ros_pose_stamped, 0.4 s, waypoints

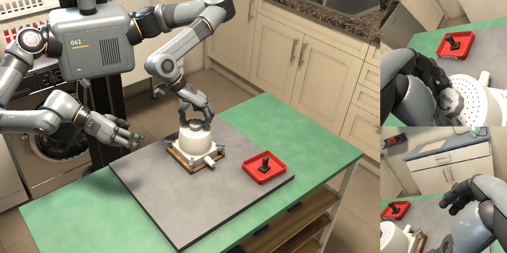R 563 22 217, -15 80 -58, 98 19 1, 69, tips 17 4 124, 27 89 125, 6 89 125, -13 40 66. L 524 241 165, 2 -1 -100, -47 -88 0, 52, tips 17 -12 124, 27 -81 125, 6 -81 124, -13 -40 67. Camera 1435 -116 945, -73 27 -63, 35 94 0
right_pose: {position: {x: 0.5632, y: 0.0225, z: 0.2165}, orientation: {x: -0.564, y: -0.686, z: -0.295, w: 0.353}}
right_gripper: {position: 0.0687}
right_thumb: {thumb_x: 0.0168, thumb_y: 0.0039, thumb_z: 0.1236}
right_index: {index_x: 0.0274, index_y: 0.0889, index_z: 0.1248}
right_middle: {middle_x: 0.0056, middle_y: 0.0893, middle_z: 0.1248}
right_ring: {ring_x: -0.0131, ring_y: 0.0402, ring_z: 0.0663}
left_pose: {position: {x: 0.5240, y: 0.2408, z: 0.1654}, orientation: {x: 0.971, y: -0.241, z: 0.009, w: 0.004}}
left_gripper: {position: 0.0519}
left_thumb: {thumb_x: 0.0168, thumb_y: -0.0125, thumb_z: 0.1235}
left_index: {index_x: 0.0266, index_y: -0.0809, index_z: 0.1250}
left_middle: {middle_x: 0.0056, middle_y: -0.0810, middle_z: 0.1244}
left_ring: {ring_x: -0.0131, ring_y: -0.0403, ring_z: 0.0666}

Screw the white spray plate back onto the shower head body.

right_pose: {position: {x: 0.5632, y: 0.0225, z: 0.2167}, orientation: {x: -0.564, y: -0.686, z: -0.295, w: 0.353}}
right_gripper: {position: 0.0684}
right_thumb: {thumb_x: 0.0166, thumb_y: 0.0035, thumb_z: 0.1238}
right_index: {index_x: 0.0278, index_y: 0.0893, index_z: 0.1248}
right_middle: {middle_x: 0.0056, middle_y: 0.0894, middle_z: 0.1249}
right_ring: {ring_x: -0.0132, ring_y: 0.0402, ring_z: 0.0662}
left_pose: {position: {x: 0.5239, y: 0.2403, z: 0.1637}, orientation: {x: 0.993, y: -0.116, z: 0.006, w: 0.003}}
left_gripper: {position: 0.0520}
left_thumb: {thumb_x: 0.0165, thumb_y: -0.0128, thumb_z: 0.1230}
left_index: {index_x: 0.0265, index_y: -0.0808, index_z: 0.1250}
left_middle: {middle_x: 0.0056, middle_y: -0.0808, middle_z: 0.1244}
left_ring: {ring_x: -0.0131, ring_y: -0.0400, ring_z: 0.0671}
